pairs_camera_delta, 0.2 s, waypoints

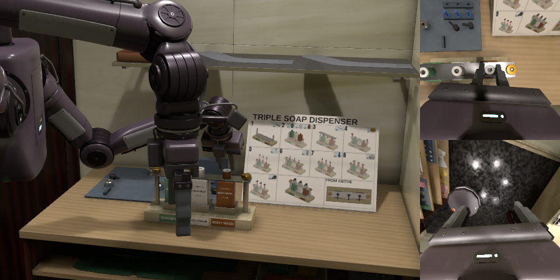R -48 108 902, -1 96 28, 16 28 -95, 110. L 49 72 1720, 15 70 70, 95 9 -29, 24. Base. Camera 721, 1 -96 -28

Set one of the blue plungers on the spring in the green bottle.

R: position x=+0 y=+0 z=+0 | L: position x=-2 y=-13 z=+7 rotation rx=-0.4 ry=-1.0 rz=+0.0 | base forward=+0 left=+0 turn_left=+0.0
